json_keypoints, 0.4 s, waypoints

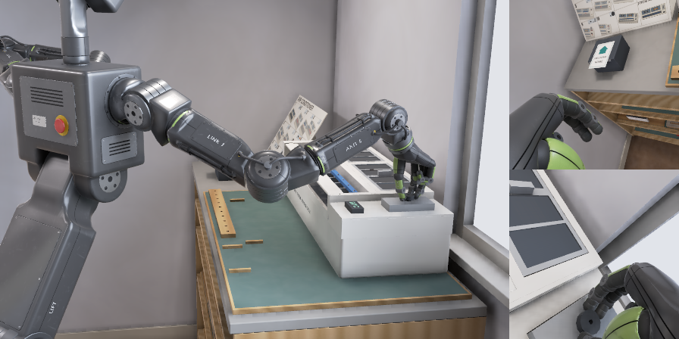R 416 -680 196, -1 0 -100, 96 -28 -1, 22, tips 15 31 124, 24 68 125, 6 67 125, -10 40 65, -21 39 59. L 409 249 250, 1 1 -100, -100 1 -1, 47, tips 15 -16 125, 24 -78 126, 6 -78 126, -10 -40 66, -21 -39 59. Base. Camera -948 -1238 639, 78 57 -26, 59 -80 1
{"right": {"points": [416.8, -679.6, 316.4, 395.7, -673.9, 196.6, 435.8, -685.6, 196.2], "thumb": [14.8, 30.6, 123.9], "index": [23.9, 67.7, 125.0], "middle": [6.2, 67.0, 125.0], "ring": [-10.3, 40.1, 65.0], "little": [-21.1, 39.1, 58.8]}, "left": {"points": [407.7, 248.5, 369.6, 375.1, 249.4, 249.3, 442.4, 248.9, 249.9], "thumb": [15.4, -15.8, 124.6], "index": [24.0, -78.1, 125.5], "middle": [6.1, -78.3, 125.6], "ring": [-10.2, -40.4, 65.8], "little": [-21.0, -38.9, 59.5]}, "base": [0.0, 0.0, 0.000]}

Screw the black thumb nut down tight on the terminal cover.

{"right": {"points": [418.3, -680.1, 316.7, 412.0, -667.9, 196.8, 422.3, -691.6, 196.7], "thumb": [17.0, 49.3, 117.2], "index": [21.9, 58.0, 122.2], "middle": [6.2, 56.4, 121.2], "ring": [-10.2, 40.0, 60.8], "little": [-20.0, 39.1, 54.6]}, "left": {"points": [408.5, 248.4, 369.3, 375.8, 249.1, 249.1, 443.0, 248.6, 249.6], "thumb": [15.3, -15.4, 124.5], "index": [24.0, -78.6, 125.5], "middle": [6.0, -79.0, 125.7], "ring": [-10.3, -40.5, 65.7], "little": [-20.6, -38.9, 59.4]}, "base": [-0.1, -0.1, 0.000]}
